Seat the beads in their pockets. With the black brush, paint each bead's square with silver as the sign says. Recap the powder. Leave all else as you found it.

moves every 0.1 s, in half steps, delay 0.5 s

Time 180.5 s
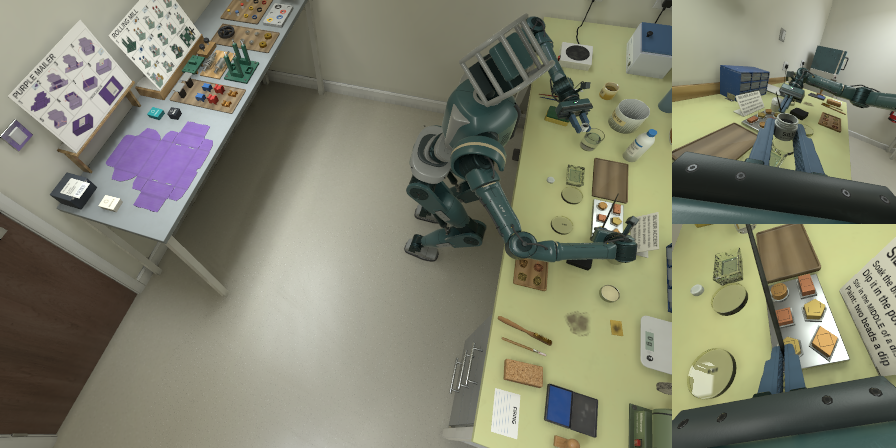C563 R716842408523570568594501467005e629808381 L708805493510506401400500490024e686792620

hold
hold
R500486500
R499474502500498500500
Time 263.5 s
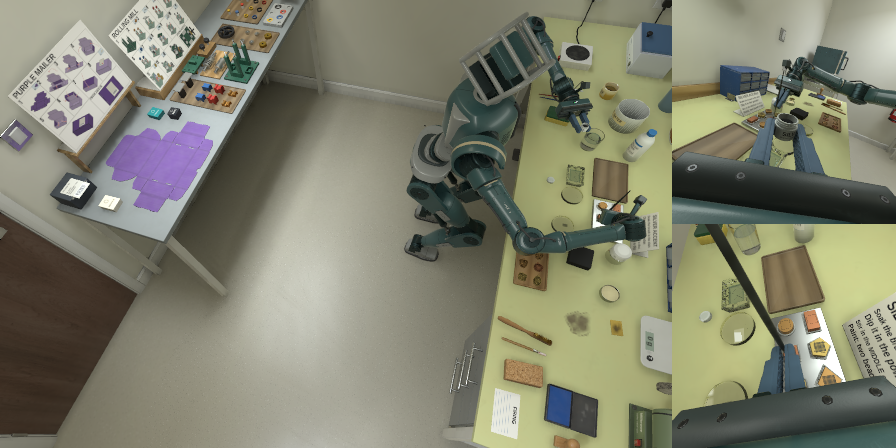C563 R720832420523571566594500467005e634804383 L708805493510506401400500490024e686791620

R500498500
hold
R502500501
R511500506
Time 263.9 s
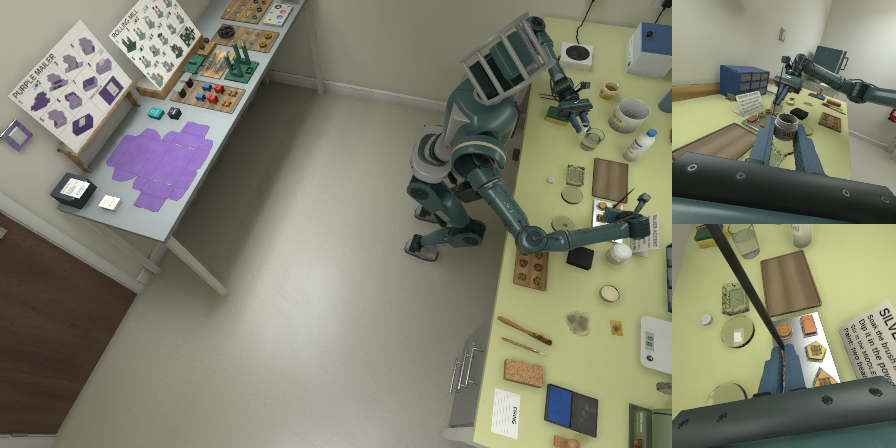C563 R721828421523572566594500467005e635803383 L708805493510506401400500490024e686791620

R523502513
R541502525
R558504533
R555508531497502500500
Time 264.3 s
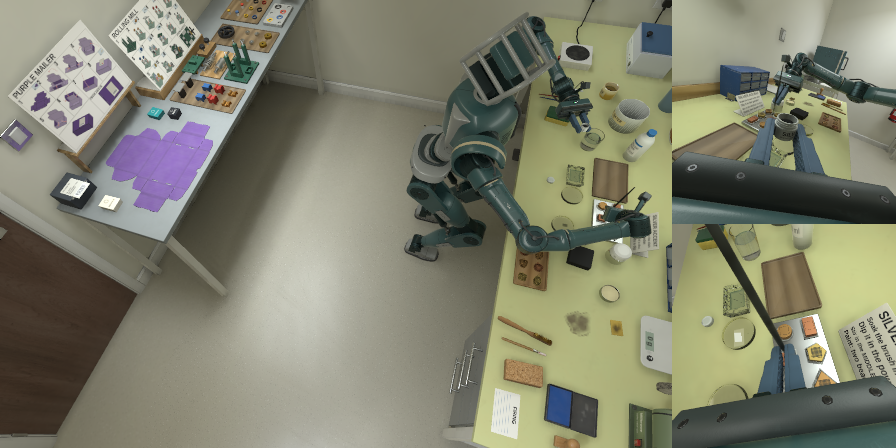C563 R721828421523571566594500467005e635803383 L708805493510506401400500490024e686791620

R541512525
R523514513
R508514503500500500500
hold
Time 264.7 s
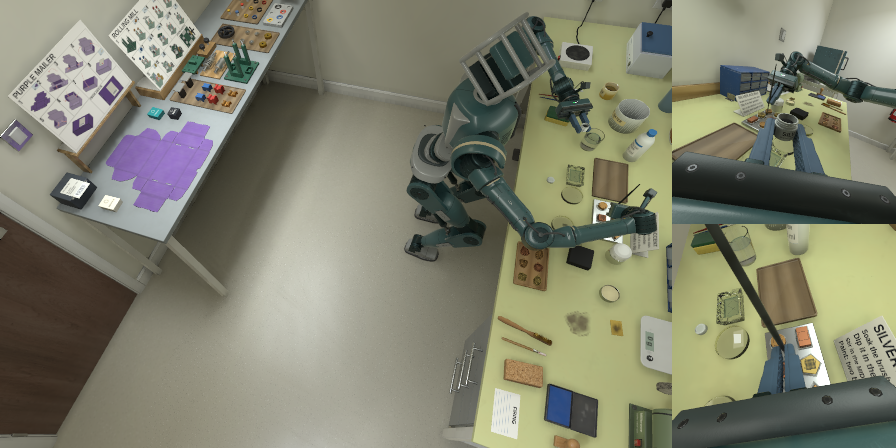C563 R730829426523571566594500467005e643802388 L708805493510506401400500490024e686791620

hold
R498500499
hold
hold
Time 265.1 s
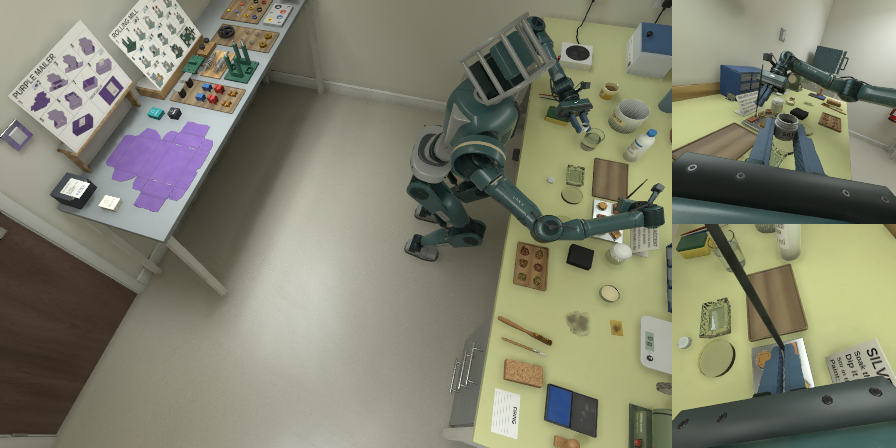C563 R735831429523572565594500466005e648802392 L708806493510506401400500490024e686791620

hold
R502502501
R503502500
R506500499
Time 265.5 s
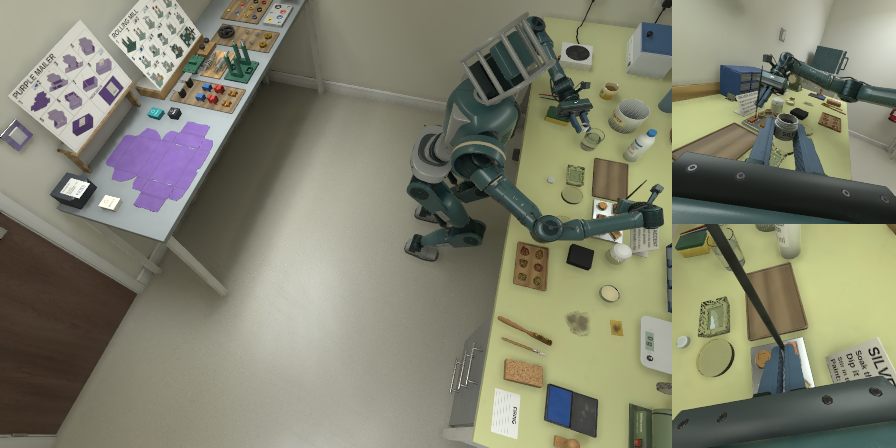C563 R735832429523572565594500466005e648803392 L708805492510506401400500490024e686791620

R510500497
R514502496
R516502492
hold
R493502502
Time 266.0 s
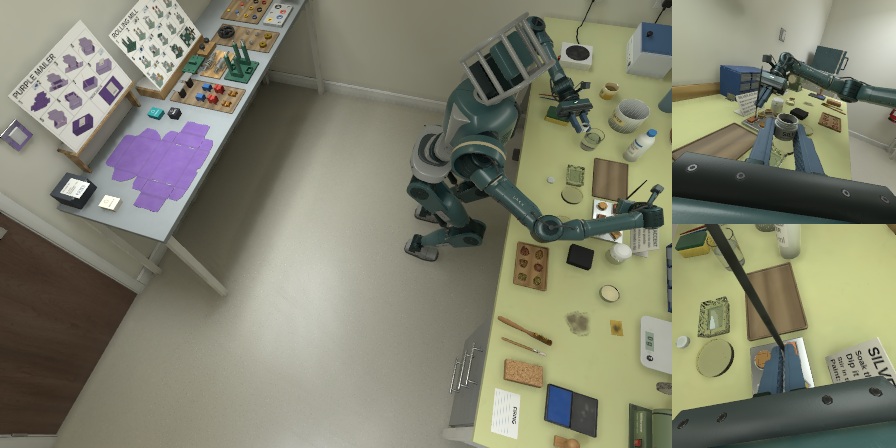C563 R736832429523572565594500466005e649803392 L708805493510506401400500490024e686791620

R481500508
R475502509
hold
R505502497
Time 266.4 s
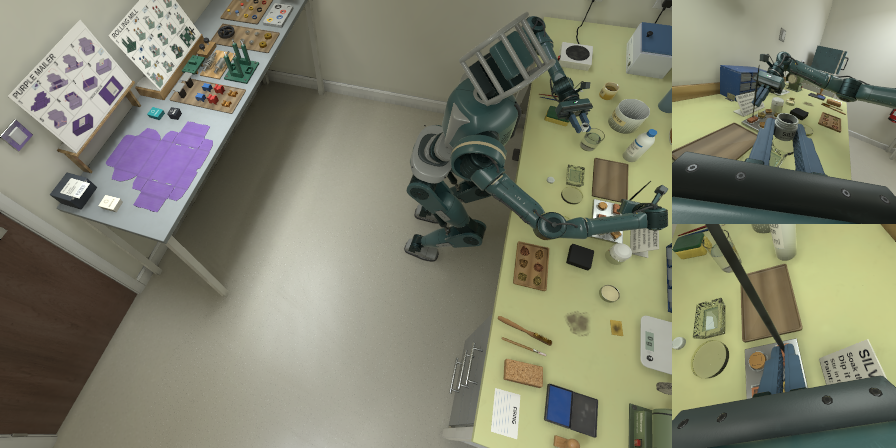C563 R739832428523572566594500467005e651802395 L708805493510506401400500490024e686791620

R518500494
R525502491
R514500496
R495500503
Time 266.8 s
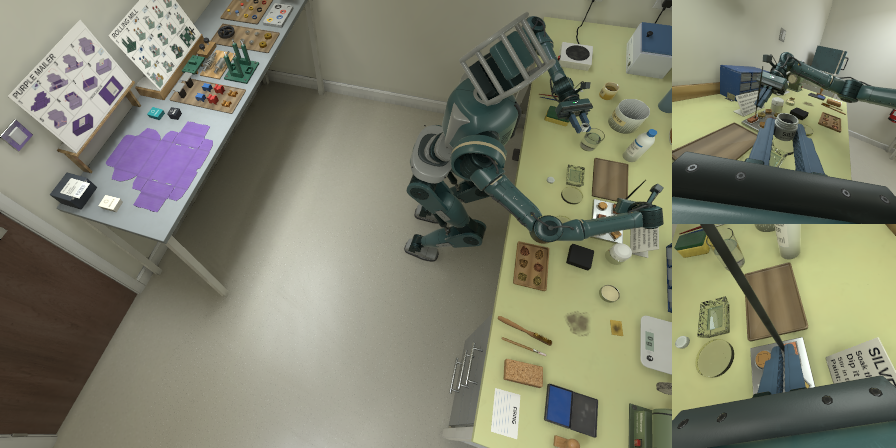C563 R735832429524572565594500466005e648803391 L708805493510506401400500490024e686791620

R482500506
R477502507
R487500507
R506500502
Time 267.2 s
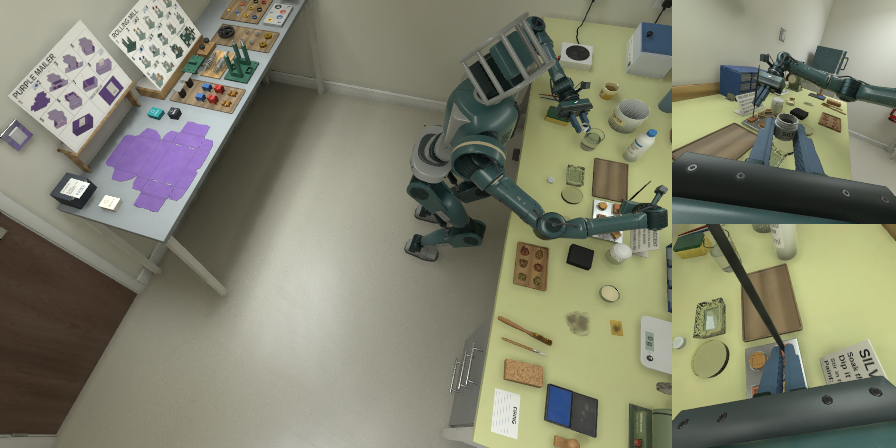C563 R738832428523572565594501467005e651802394 L708805493510506401400500490024e686791620

R521500499
R527500498
hold
R495502503
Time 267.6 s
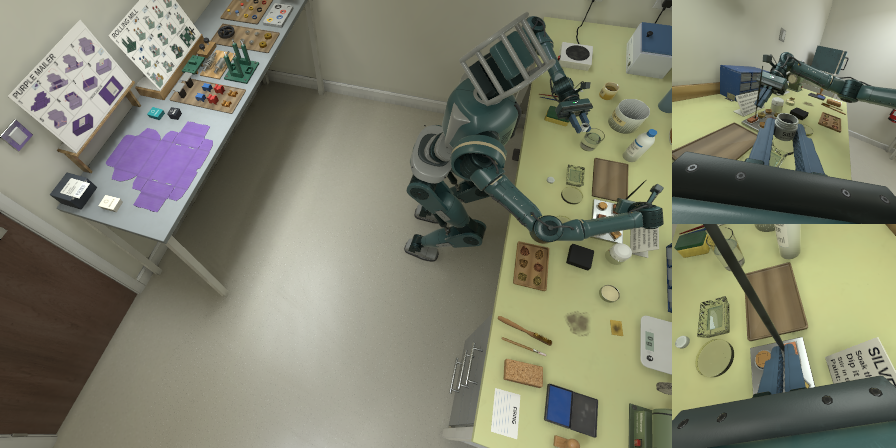C563 R735832430524572565594500466005e648803392 L708805492510506401400500490024e686791620

R481502508
R475502509
R486502504
R505500497
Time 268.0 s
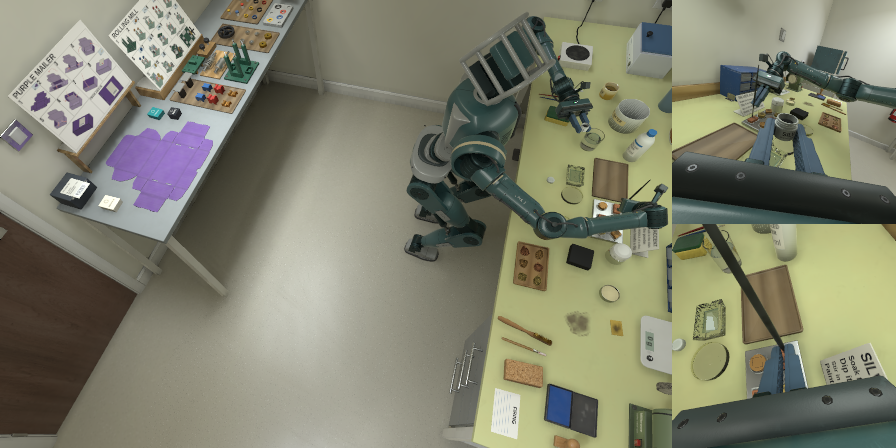C563 R739832429523572565594500467005e652802395 L708805493510506401400500490024e686791620

R521500493
R525500491
R514502496
R493502502
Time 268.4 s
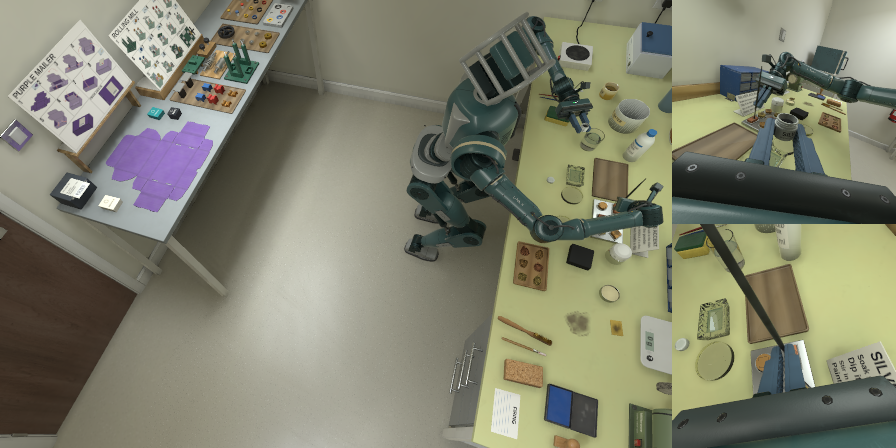C563 R735832431524572565594500466005e648803392 L708805493510506401400500490024e686791620

R481500508
R475502509
R487500507
R507500501
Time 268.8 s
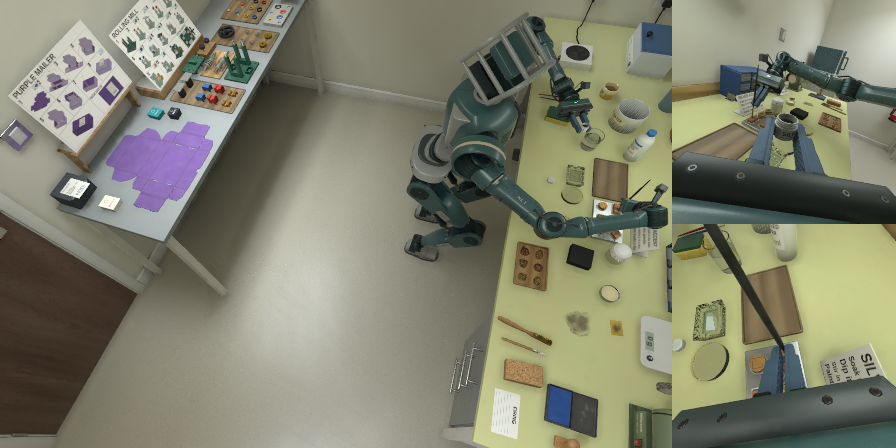C563 R739832429523572565594500467005e652802395 L708805493510506401400500490024e686791620

R521500499
R525502497
R516502500
R496502505
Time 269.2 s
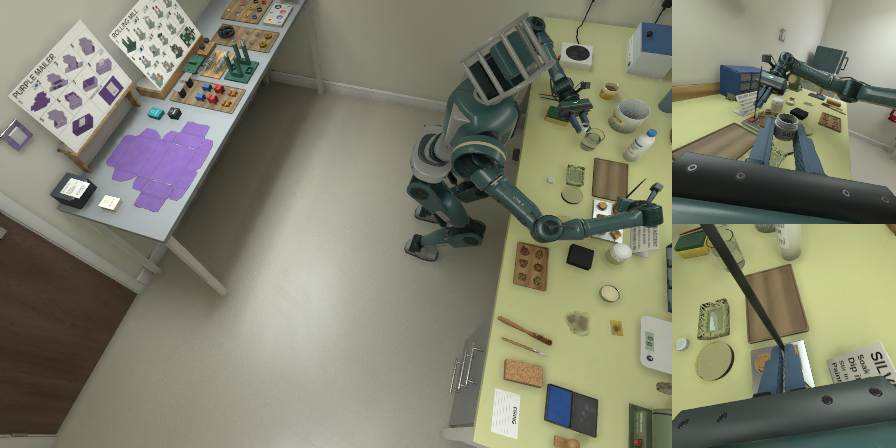C563 R735832431523572565594500466005e648803392 L708805493510506401400500490024e686791620

R481500508
R475502509
R486502504
R505502497
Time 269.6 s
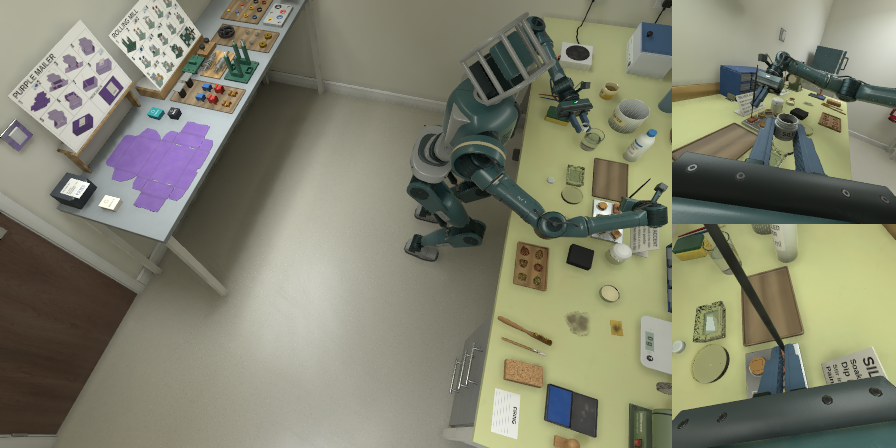C563 R739832431523572565594500467005e652802395 L708805493510506401400500490024e686791620

R519500492
R525502491
hold
R496502502
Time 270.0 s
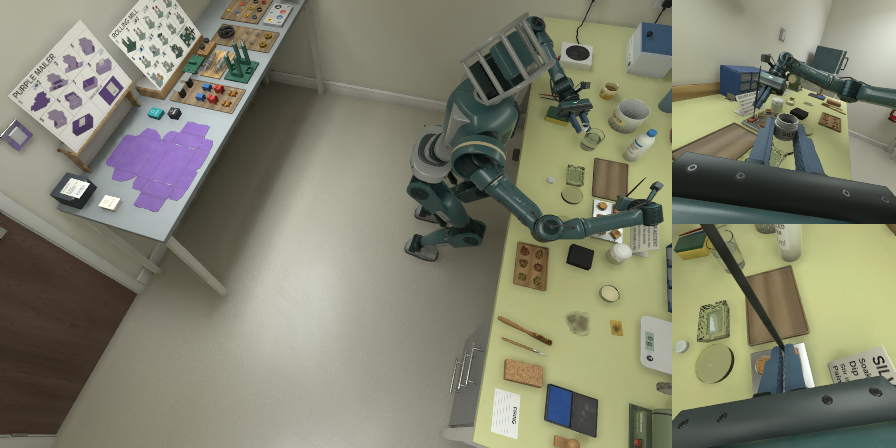C563 R736832432523572565594500466005e649803392 L708805493510506401400500490024e686791620

R481500508
R475500509
hold
R504500498
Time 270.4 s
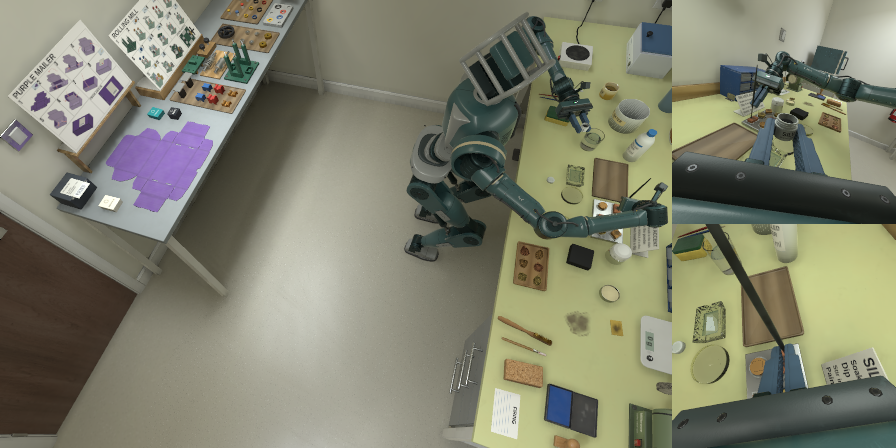C563 R739832431523572566594501467005e652802395 L708805493510506401400500490024e686791620

R514498496
R510492497
R503486500
R500482500
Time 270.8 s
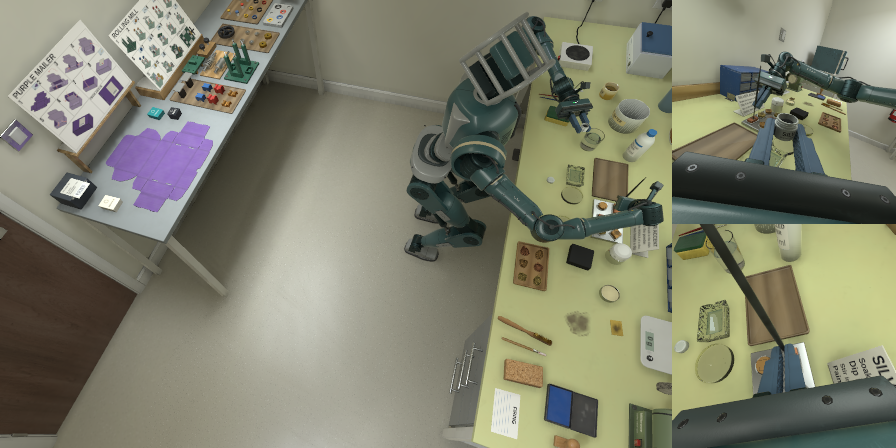C563 R736832432523572565594500466005e649803392 L708805492510506401400500490024e686791620

R500486500
hold
R500498500
hold
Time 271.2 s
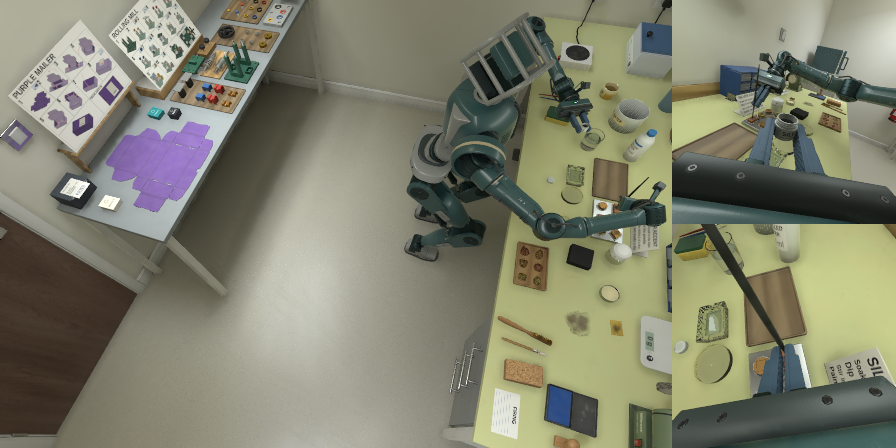C563 R738830431523572565594500466005e651802394 L708805493510506401400500490024e686791620

hold
R492502504
R478502508
R460502515501500498500
R448502517
R451506517
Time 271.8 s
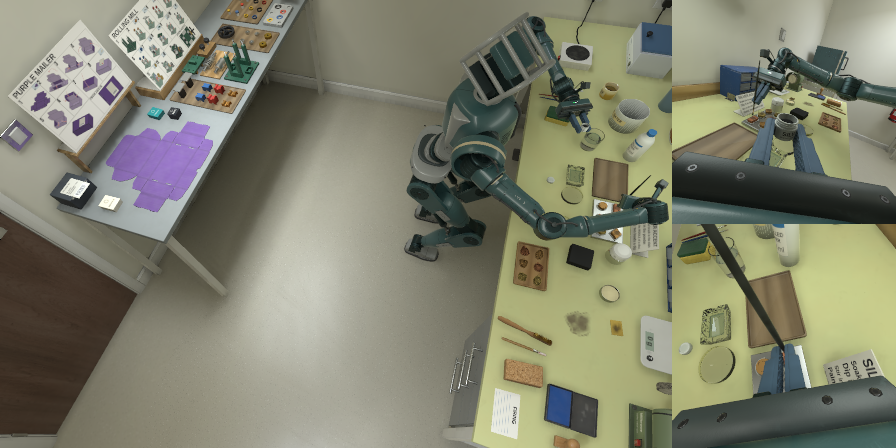C563 R738828431523572565594500466005e651801394 L708805493510506401400500490024e686791620

R464512513502498501500
R481516508
R496512502
R500506500
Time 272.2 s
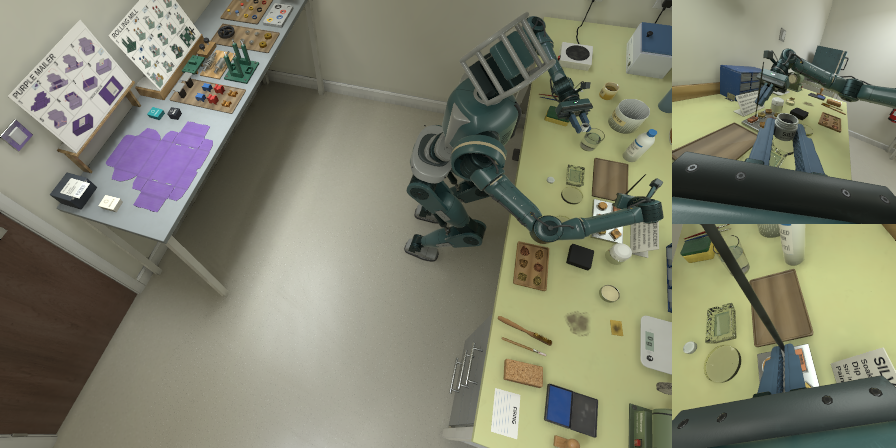C563 R731829434524572565594500466005e643803388 L708806493510506401400500490024e686791620

hold
hold
hold
hold
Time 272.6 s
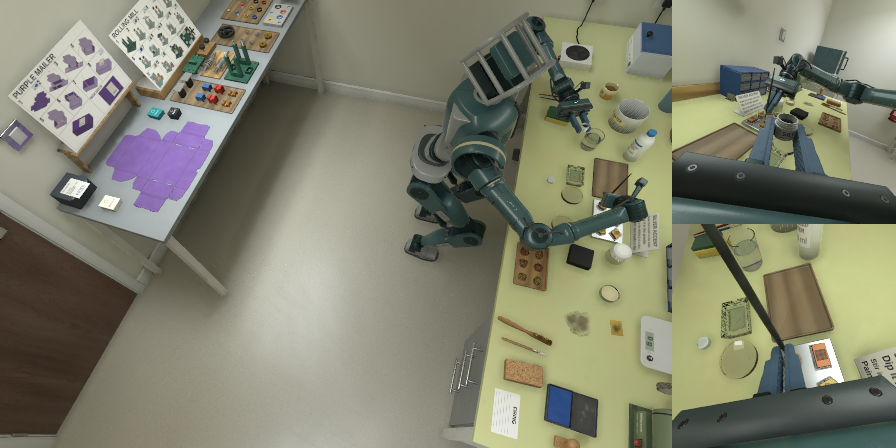C563 R725831436523571566594500467005e639805386 L708805492510506401400500490024e686791620

R503502500
R507502498
R511502496
R515502494
R516502492
R508502496
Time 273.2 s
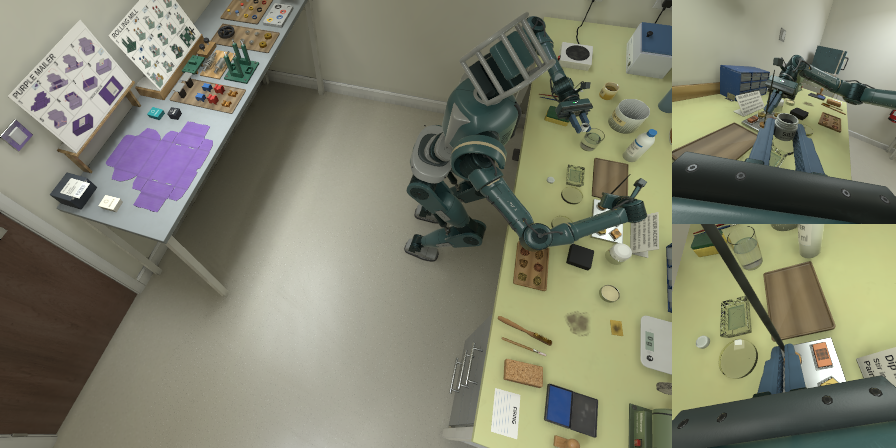C563 R725832436523571566594500467005e639805386 L708805493510506401400500490024e686791620

R492502504
R481500508
R475500509
hold
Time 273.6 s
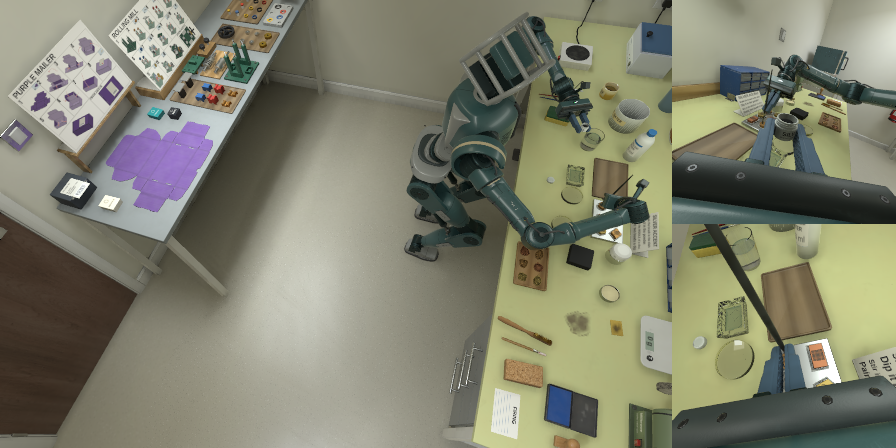C563 R727832435523571566594500467005e642805388 L708805493510506401400500490024e686791620

R506500499
R521500493
R525500491
hold
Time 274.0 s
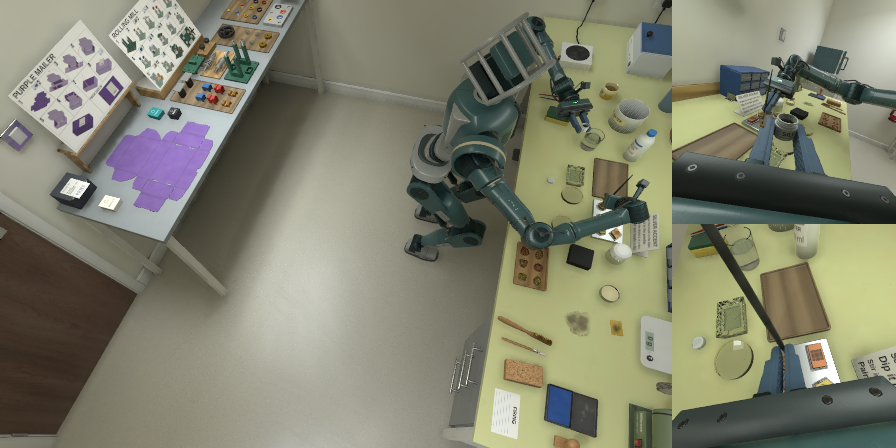C563 R725832436523571566594500467005e639805386 L708805493510506401400500490024e686791620

R493502502
R479502507
R475502509
R488502503
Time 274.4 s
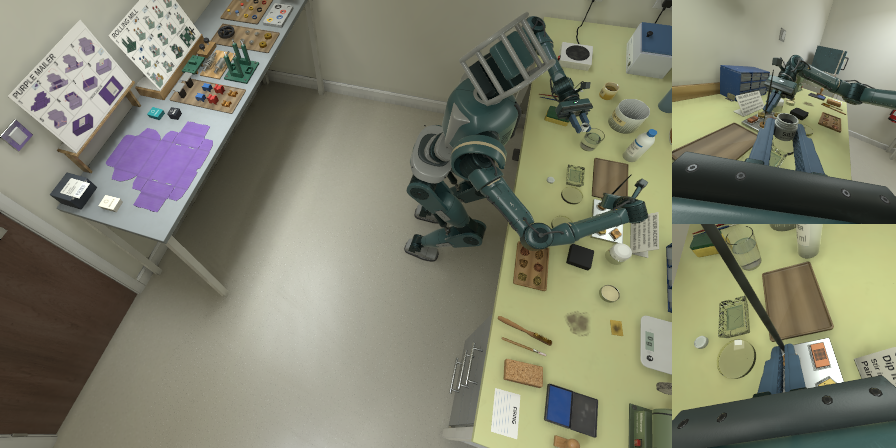C563 R726832435523571566594500467005e641805387 L708805493510506401400500490024e686791620

R505500494
R517500488
R521500486
hold
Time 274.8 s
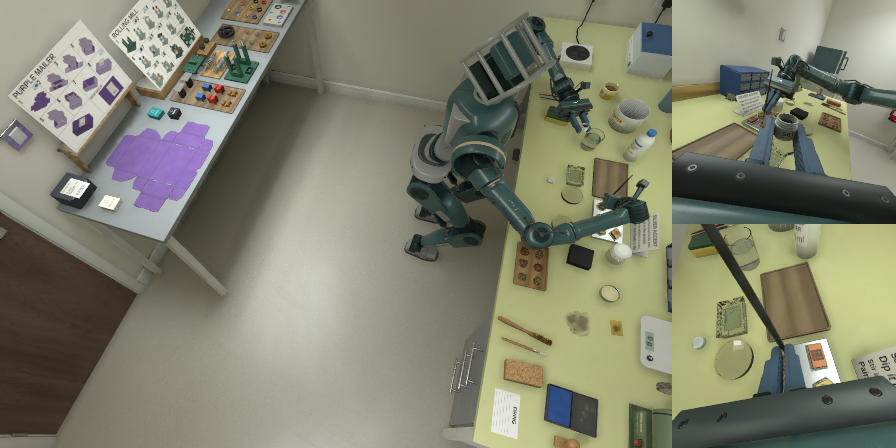C563 R725832436523571566594500467005e639805386 L708805493510506401400500490024e686791620

R494500501
R482500506
R477500507
hold
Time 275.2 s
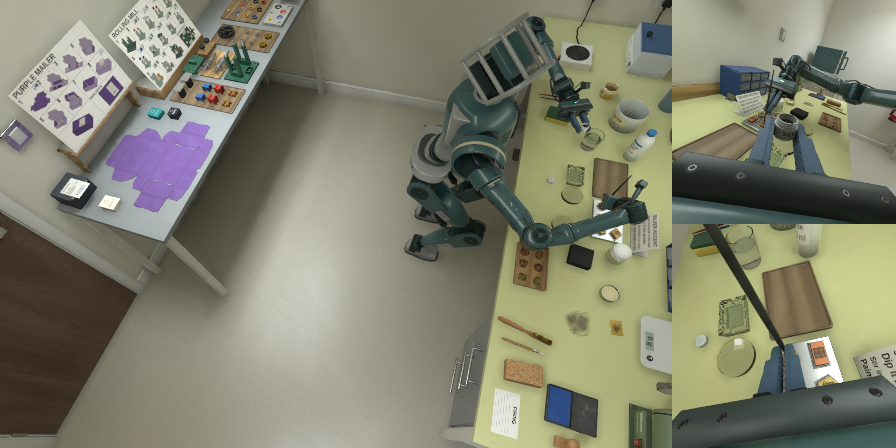C563 R727832434523571566594501467005e641805387 L708805492510506401400500490024e686791620

R504500498
R521500493
R525500491
R512502497
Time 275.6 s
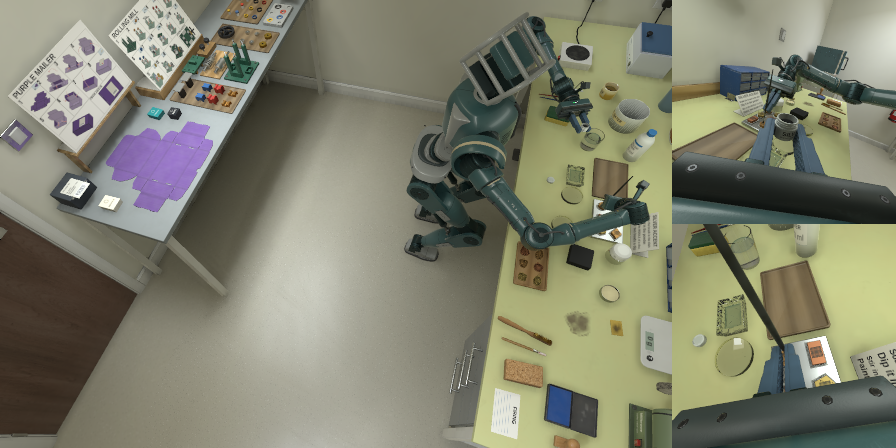C563 R725832434523571566594500467005e639805386 L708805493510506401400500490024e686791620

R493502502
R479502507
R477502507
hold
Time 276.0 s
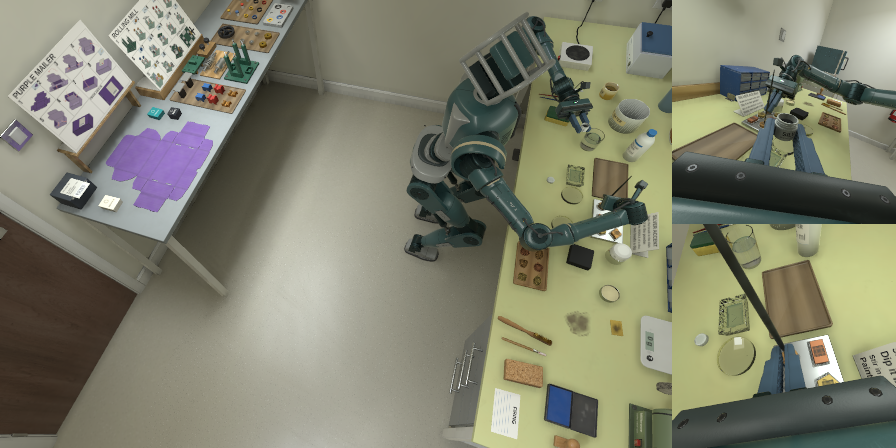C563 R727832434523571566594500467005e641805387 L708805492510506401400500490024e686791620

R504500495
R517500488
R522500485
hold
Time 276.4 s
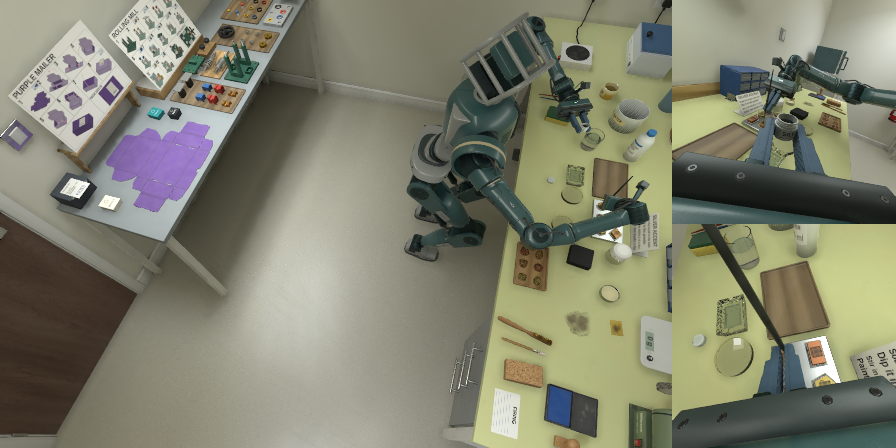C563 R725832434523571566594500467005e638805386 L708805493510506401400500490024e686791620

R494500501
R479500507
R475500509
hold
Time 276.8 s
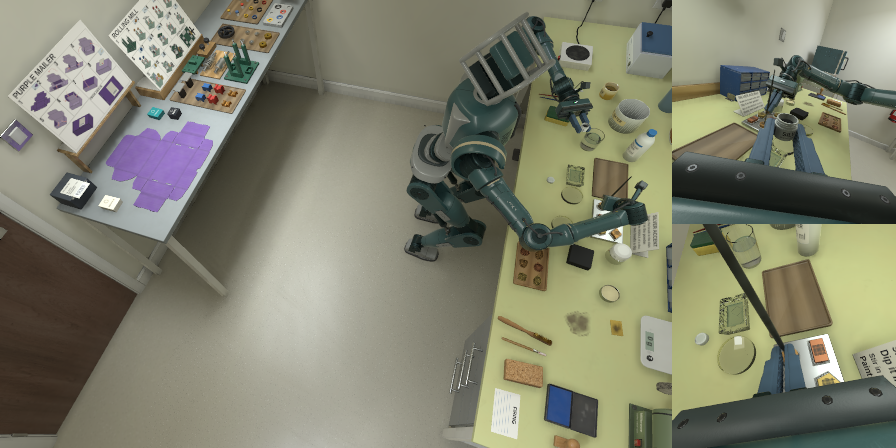C563 R726832433523571566594501467005e641805387 L708805493510506401400500490024e686791620

R505500497
R521500493
R525500491
R514502496
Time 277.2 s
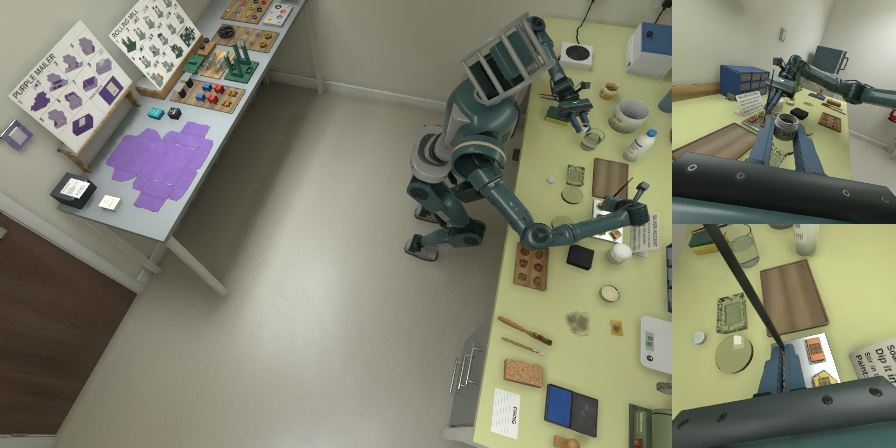C563 R724832433523571566594500467005e638805385 L708805492510506401400500490024e686791620

R493502502
R479502507
R475502509
hold
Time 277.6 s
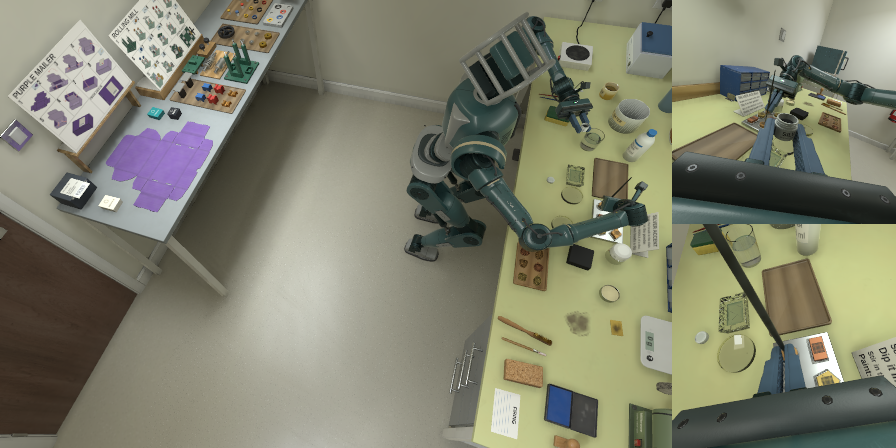C563 R726832433523571566594500467005e641805387 L708805492510506401400500490024e686791620

R505500497
R515496494
R510492497
R503486502
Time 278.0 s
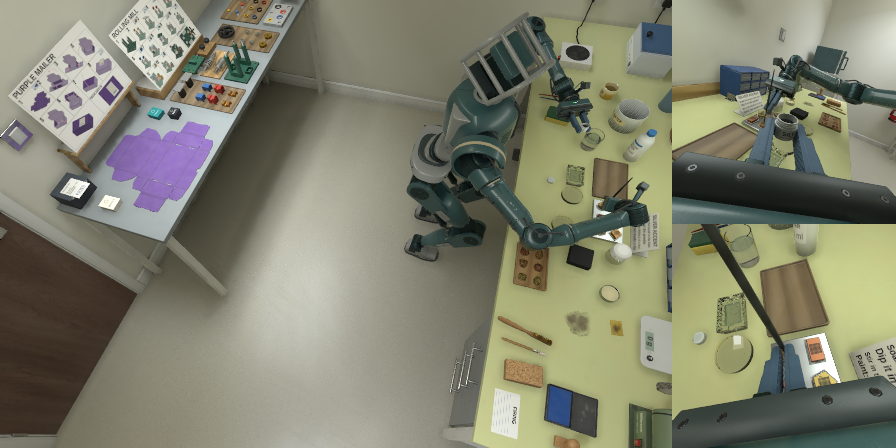C563 R724832433523571566594500467005e638805385 L708805493510506401400500490024e686791620

R502482507
R502484507
hold
hold
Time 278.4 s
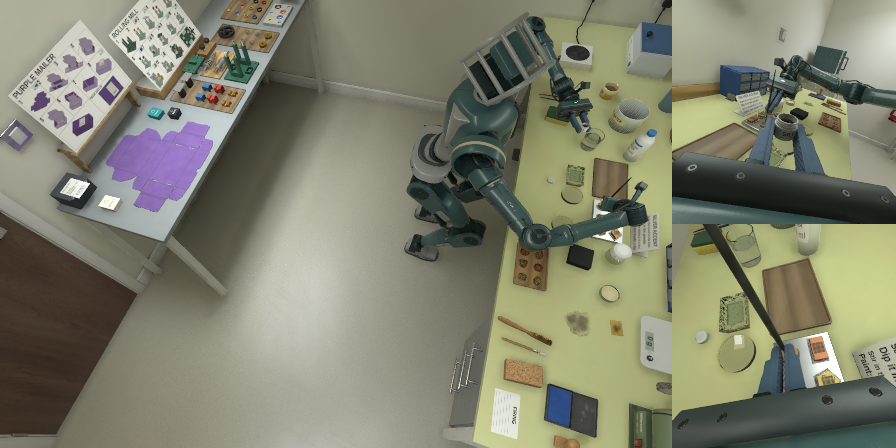C563 R725831433523571566594501467005e639805386 L708806492510506401400500490024e686791620

hold
R500488500
R500474500498500499500
R494468501490494497500
